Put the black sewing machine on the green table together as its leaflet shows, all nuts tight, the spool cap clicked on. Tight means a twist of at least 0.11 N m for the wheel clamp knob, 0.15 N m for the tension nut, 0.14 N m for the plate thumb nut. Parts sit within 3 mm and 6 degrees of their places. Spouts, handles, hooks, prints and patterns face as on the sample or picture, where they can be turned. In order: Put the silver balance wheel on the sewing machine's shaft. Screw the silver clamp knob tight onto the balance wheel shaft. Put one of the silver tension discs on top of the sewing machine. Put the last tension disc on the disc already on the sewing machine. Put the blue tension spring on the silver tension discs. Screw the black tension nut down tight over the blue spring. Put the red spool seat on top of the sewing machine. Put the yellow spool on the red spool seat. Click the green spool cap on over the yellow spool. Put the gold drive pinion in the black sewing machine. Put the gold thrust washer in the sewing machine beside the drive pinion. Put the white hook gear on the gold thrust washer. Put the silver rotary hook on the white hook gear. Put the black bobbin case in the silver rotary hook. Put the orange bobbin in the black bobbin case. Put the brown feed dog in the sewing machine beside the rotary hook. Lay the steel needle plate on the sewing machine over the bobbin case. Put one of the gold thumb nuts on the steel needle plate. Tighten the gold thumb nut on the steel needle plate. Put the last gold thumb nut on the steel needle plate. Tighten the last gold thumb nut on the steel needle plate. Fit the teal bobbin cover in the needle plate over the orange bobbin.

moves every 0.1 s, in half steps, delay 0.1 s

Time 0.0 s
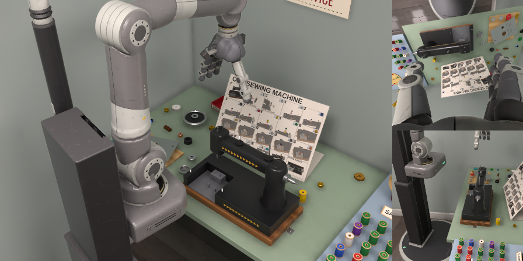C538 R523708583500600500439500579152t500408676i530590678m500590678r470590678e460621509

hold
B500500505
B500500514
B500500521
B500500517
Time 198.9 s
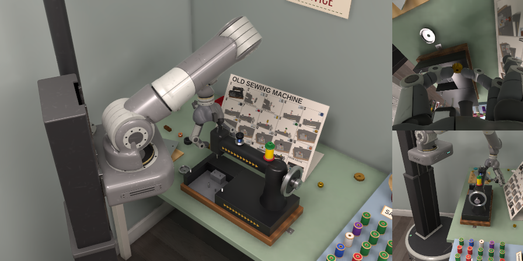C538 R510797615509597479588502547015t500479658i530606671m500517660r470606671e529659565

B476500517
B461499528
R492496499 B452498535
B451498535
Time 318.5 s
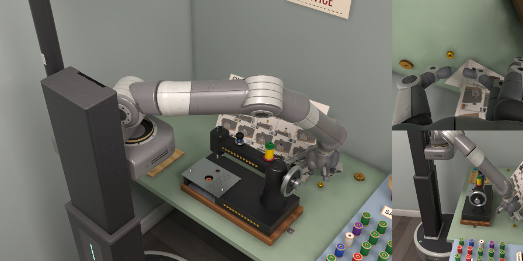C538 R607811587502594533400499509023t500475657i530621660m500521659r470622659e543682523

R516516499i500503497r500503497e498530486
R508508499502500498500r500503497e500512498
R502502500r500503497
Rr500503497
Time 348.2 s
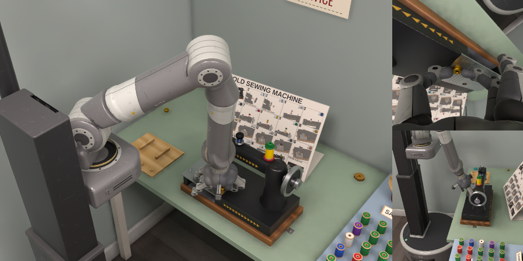C538 R519805565508593537402500520015t500479657i530597676m500517659r470597675e507645514

R498502498498524500500
hold
hold
Rt500512494m500481490r500499500
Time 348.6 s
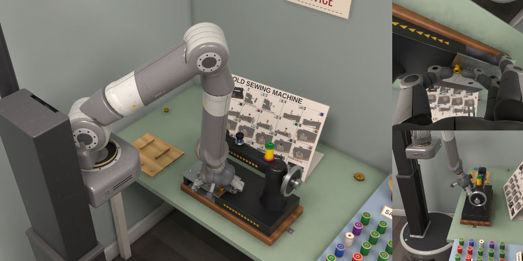C538 R519804565514593535407501537015t500479657i530595676m500517659r470596676e506643522

Rt500504498m500493497
Rt500499500m500500501r500501500
Rt500498500m500502500r500501500
Rt500497500m500503500
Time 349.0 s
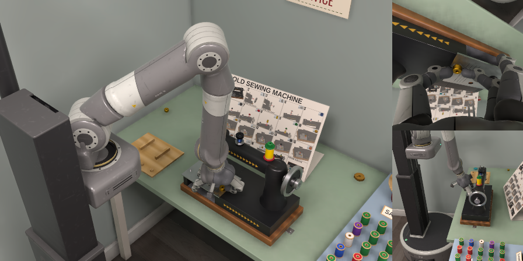C538 R519804565514593535407501537017t500478658i530595676m500518660r470595676e506643523

Rt500497500
Rt500497500m500502500
hold
Rt500499500
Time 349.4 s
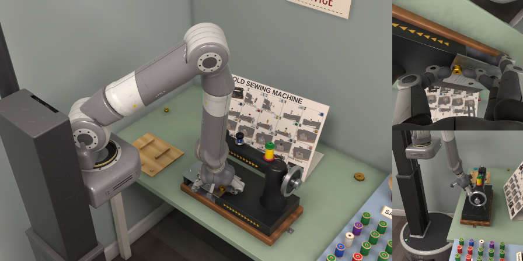C538 R519805565514593535407500537023t500475657i530595676m500521660r470596676e506643523

R500500500
hold
hold
Rt500501500
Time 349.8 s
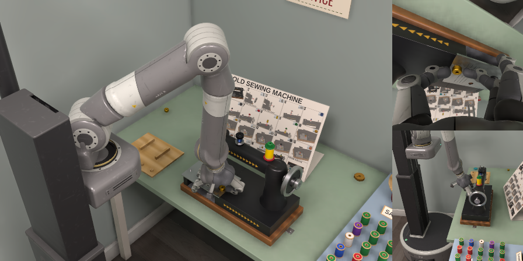C538 R519805565514593535407500537025t500474657i530595676m500522660r470596676e506643522

hold
R500500500500492500500
R500500500500476500500r500499500
R500500500500466500500
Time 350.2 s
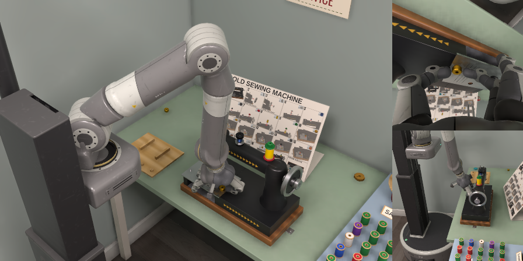C538 R519805565513593535406500535024t500475657i530595676m500522660r470596676e506644522

R500500500500462500500
R500500500500462500500
R500500500500464500500
R500500498502464500500
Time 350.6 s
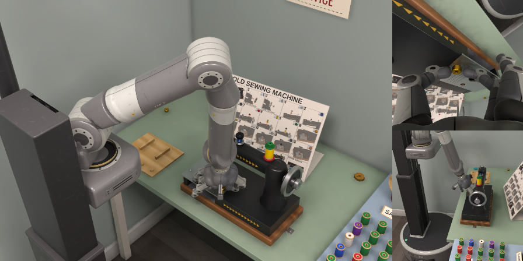C538 R519805565503593537400500507024t500475657i530595676m500522660r470595676e508647508

R502500498502464500500e501552403
R502498498500464500500r500501500
R500498502500462500500i500510495m500501500r500510495
R500500502500472500500i500519490r500518490
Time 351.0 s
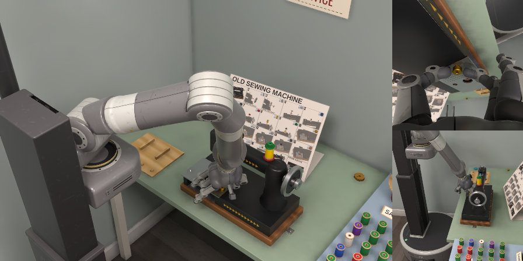C538 R519805565492593536402500479024t500475657i530595676m500522660r470595676e508657489

Ri500520488m500501500r500520487
R500500502502498500500i500514490m500501500r500515489
Ri500509492r500512491
R500500498500500500500i500509493r500508494
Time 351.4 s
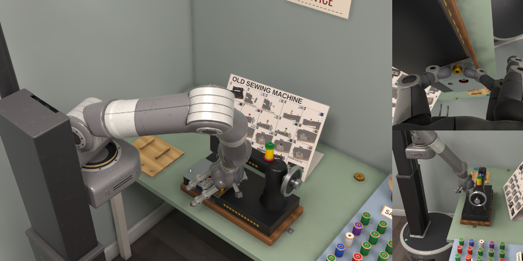C538 R518805565488593535406500466025t500475657i530615665m500523660r470616664e508662484

Rr500505496
Rt500505501i500504497m500495500
hold
Rm500495500
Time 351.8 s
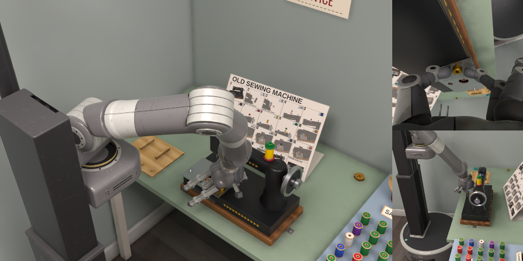C538 R519805565488593535406500466023t500476658i530624657m500522660r470624657e508662484

Rt500499500m500499500
Rt500505497i500498502m500490495r500498501
Rt500511493i500495505m500481489r500495504
Rt500516490i500491507m500475484r500493506
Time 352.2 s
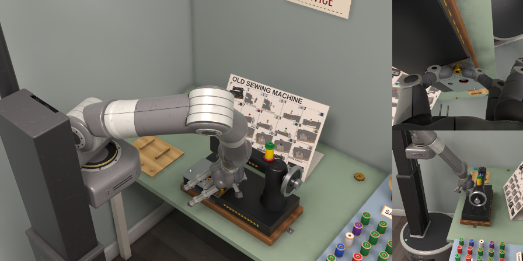C538 R519805565488593535406500466017t500478658i530624658m500518660r470623659e508662484

Ri500492507r500492506
Rt500516491i500492506m500475485r500492506
Rt500516492i500492506r500492506
Ri500492505r500492505
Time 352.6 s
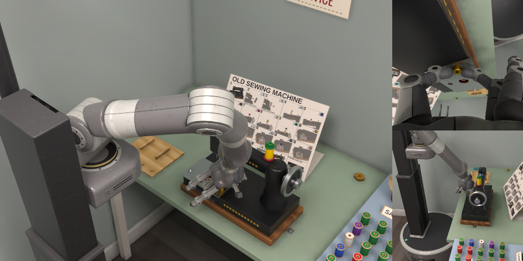C538 R519805565487593535406500466015t500479657i530613666m500517659r470613666e508662484

Ri500492505r500492505
Ri500494504r500492505
R500500500500508500500i500494504r500492505
R500500500500524500500
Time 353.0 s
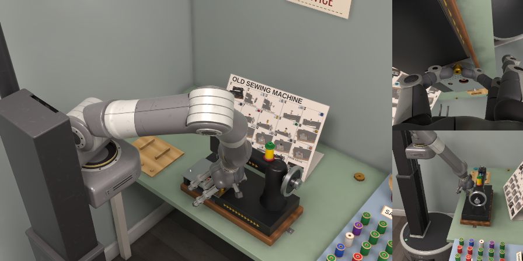C538 R519805565488593535405500467015t500479657i530605672m500517659r470604672e508662484

R498500500500534500500i500499500
R498500502500538500500
R498500502500538500500
R498502502500538500500i500497501
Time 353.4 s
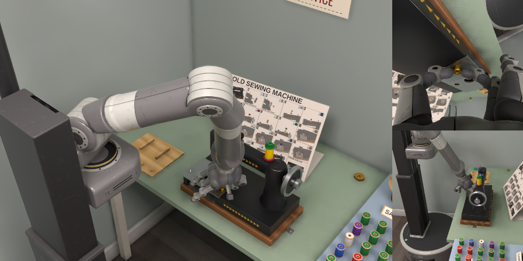C538 R519805565497593537400500492015t500479657i530602673m500517659r470599675e508654493

R498502502500538502500
R498500502498538502500i500495502
R498500500498538500500i500495502
R498502500498538500500
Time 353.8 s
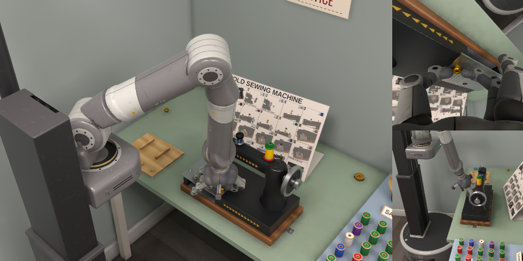C538 R519804565507593537402500520015t500479657i530598675m500517659r470599675e507646513

R498502498500530500500
R498502498500516500500
hold
hold
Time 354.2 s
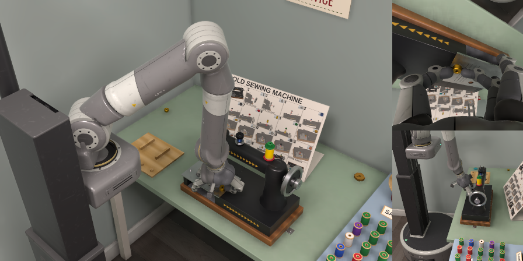C538 R519804565514593535407500537015t500479657i530595676m500517659r470599675e506643524

Rt500512493m500481489
Rt500504498m500493497
Rt500499500m500501500
Rt500498500m500502500
Rt500497500m500503500
Rt500496500m500503500
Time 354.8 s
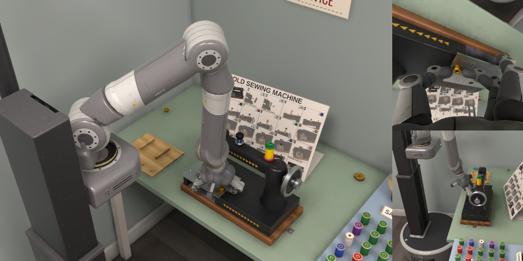C538 R519804565514593535407500537019t500477658i530595676m500519659r470599675e506643524

hold
hold
Rt500499500i500513493m500501500r500512493
Rt500501500i500517491m500501500r500515491
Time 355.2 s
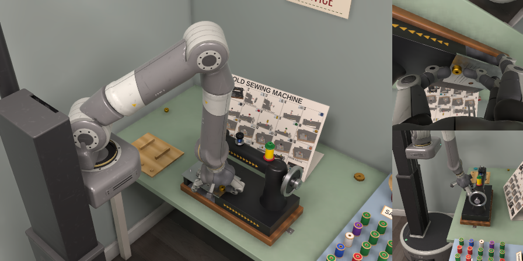C538 R519805565514593535407500537025t500474657i530595676m500522659r470599675e506643524

Ri500517490r500514491
Ri500515489r500509493
Ri500513490r500506495
R500500500500496500500r500505496
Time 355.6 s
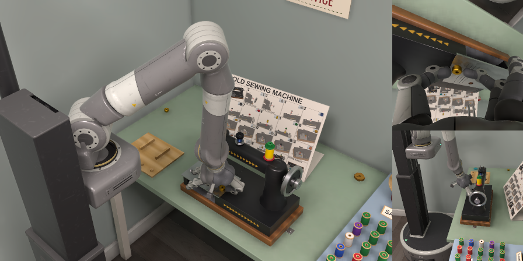C538 R519805565514593535407500537025t500475657i530617663m500523660r470615665e506643524

R500500500500484500500i500505496r500507495e503506470
R500500500500470500500r500505496
R500500500500464500500r500506494
R500500500500462500500t500500501i500501499
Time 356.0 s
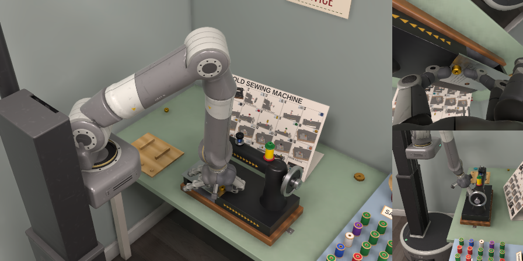C538 R519805565508593536402500522025t500475657i530624658m500523660r470620661e506644518

R500500500500462500500r500504497
R500500498502464500500
R502500498502464500500e503556391
R502498500502464500500
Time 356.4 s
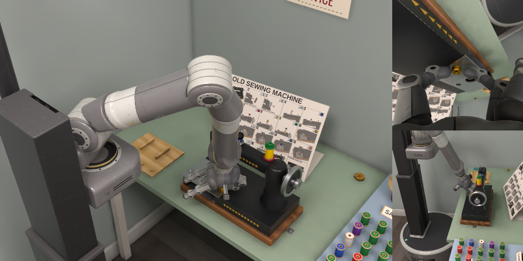C538 R519805565497593537400500493025t500475658i530624657m500523660r470624658e508651498

R500500502500464500500
R500500500500466500500
R500500500500480500500
hold
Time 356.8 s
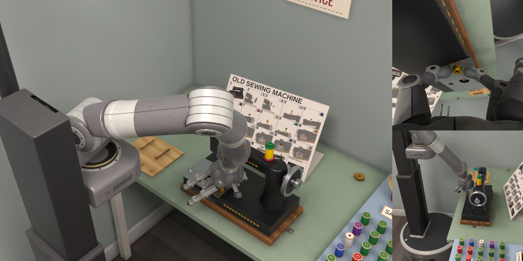C538 R519804565488593535406500467025t500475658i530624657m500523660r470625657e508662483

hold
hold
Rt500504500m500496501
Rt500505500
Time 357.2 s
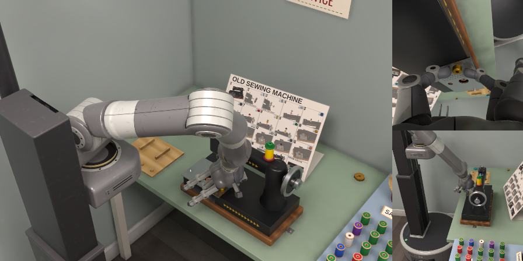C538 R519805565488593535406500467025t500475658i530624657m500523660r470625657e508663483

Rm500495500
Rt500499500m500495500
Rt500502498i500499501m500494497r500499501
Rt500509494i500495505m500485491r500493506
Rt500516491i500493506m500477485
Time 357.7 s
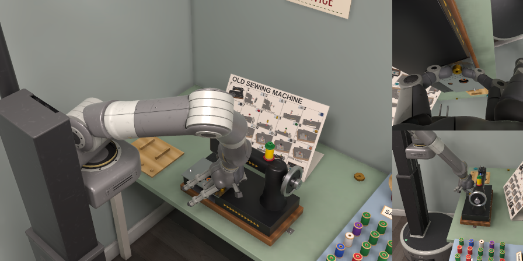C538 R518805565488593535406500467018t500477658i530624657m500518661r470625657e508662483

Rt500516491i500493506m500476485r500492506
Rt500517491i500492506m500475485r500492506
Ri500492506r500492506
Ri500492506r500492505
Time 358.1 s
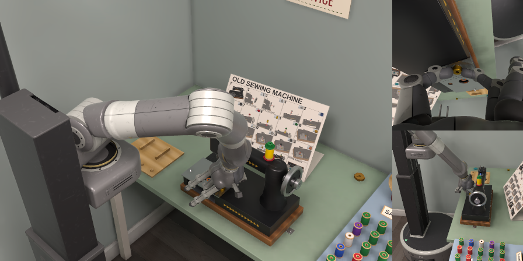C538 R519805565488593535406500467015t500479657i530616664m500517659r470615664e508663483

Ri500492505r500492505
Ri500493504r500492505
R500498500500502500500i500495503r500492505
R500498500500516500500i500494503r500492504
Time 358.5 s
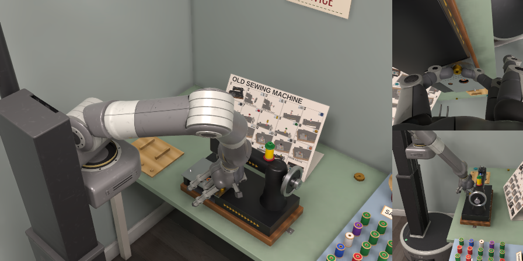C538 R519805565488593535406500467015t500479657i530606671m500517660r470605671e508663483

R498500500500530500500
R498500500500536500500i500495502m500474484r500495502
R498500500500538500500i500495502r500496502
R498500500500538500500
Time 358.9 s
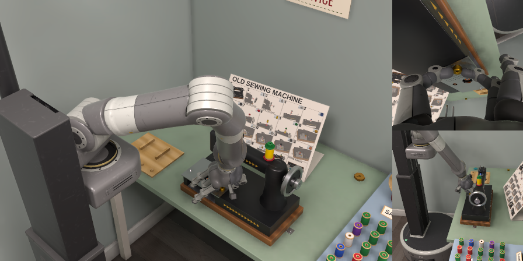C538 R519805565494593537401500485015t500479657i530600674m500517660r470597675e508656490

R496500501500536502500i500496502
R496500501500538502500
R498500500500538500500
R498500500498538500500
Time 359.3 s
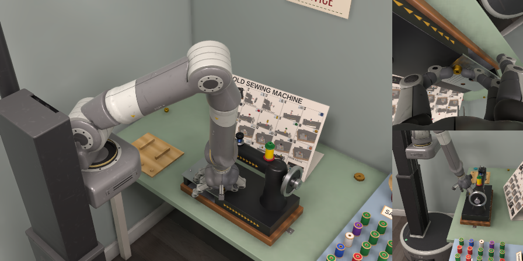C538 R519805565504593537401499514015t500479657i530595676m500517659r470594677e507646511

R498500500498536500500
R498500500498522500500
hold
R498500498500502500500
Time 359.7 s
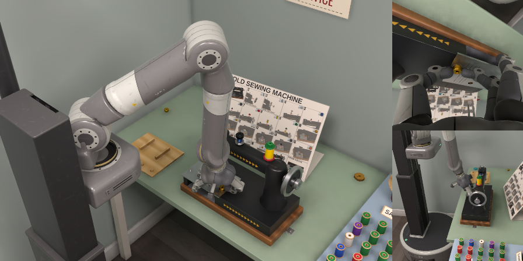C538 R519804565513593535407500536015t500479657i530594677m500517659r470594677e506643525

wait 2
Rt500512494m500480489
Rt500504498m500492497
Rt500499500m500500501
Rt500498500m500502500
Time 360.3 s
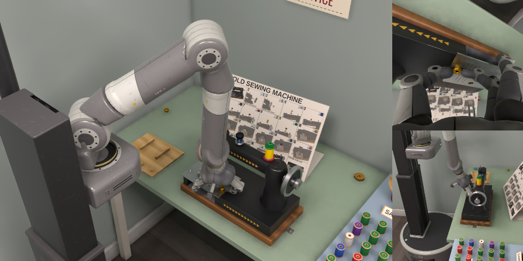C538 R519804565513593535407500537016t500478658i530594677m500518660r470594677e506643525

Rt500497500m500503500
Rt500497499m500503499
hold
Ri500504498m500502500r500504498
Ri500516491m500502500r500516491
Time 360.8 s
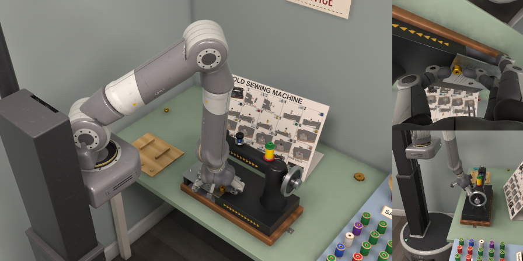C538 R519805565513593535407500537023t500475657i530594677m500521660r470594677e506643525

Rt500500501i500523487r500520488
Ri500519488r500516490
Ri500514490r500513491
Ri500505496r500510493
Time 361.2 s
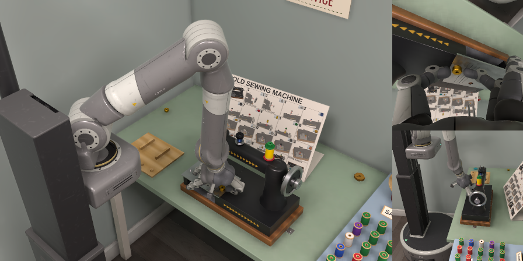C538 R519805565513593535407500537026t500474658i530617664m500523660r470612666e506643525

R500500500500498500500i500507493r500508493
R500500502500484500500i500505496
R498500502500470500500i500505496r500502498
R500500498500464500500r500503497
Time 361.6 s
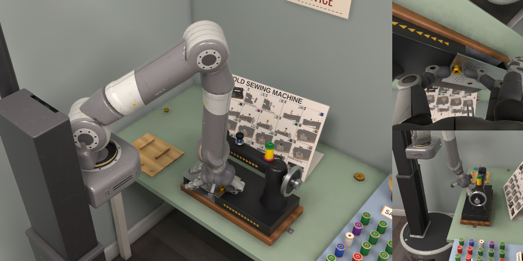C538 R519805565512593535405500532026t500474658i530620661m500523660r470621660e506643523

R500500498500462500500r500503497
R500500500500462500500r500505496
R500500500502464500500r500505496e505556365
R502500498502464500500
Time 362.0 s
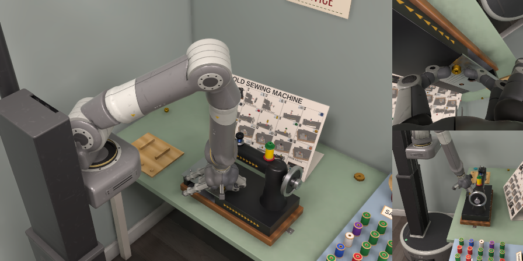C538 R518805565501593537400500503026t500474658i530625657m500523660r470620661e508648505

R502498498502464500500
R502498500500464500500
R498500502500466500500
R498500502500480500500
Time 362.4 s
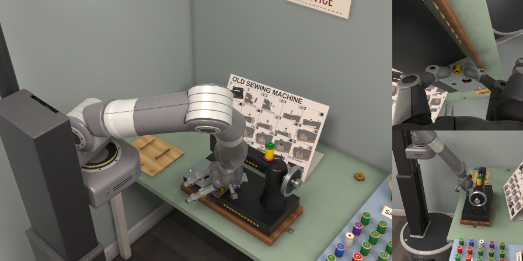C538 R519804565491593536403500475026t500474658i530625657m500523660r470624657e507661483

R500500500
hold
hold
Rt500505500m500495500
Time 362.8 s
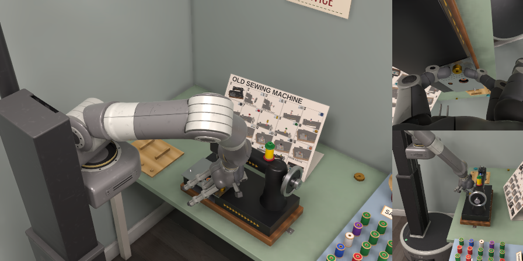C538 R519804565488593535406500467026t500474658i530625657m500523660r470624657e508664480

hold
Rt500505500m500495500
Rt500499500m500495500
Rt500504497i500497502m500491496r500498501
Rt500511493i500494505m500482489r500495504
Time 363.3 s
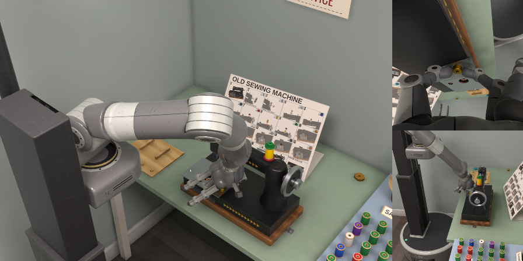C538 R519804565488593535406500467018t500477659i530625657m500519660r470624657e507664480

Rt500517490i500493506m500476484r500493506
Rt500515491i500492506r500492506
Rt500516492i500492506m500475486r500492506
Ri500492506m500475485r500492506
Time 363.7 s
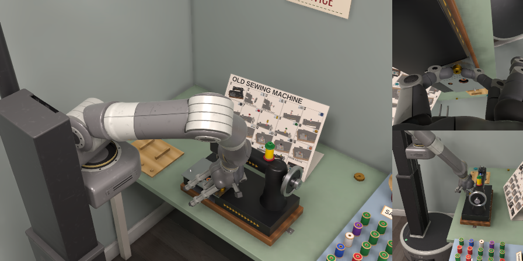C538 R518805565488593535406500467015t500479657i530617663m500517659r470617663e508664481

Ri500492505r500492505
Ri500492505r500492505
Ri500492505r500492505
R500500500500508500500i500492505r500492505
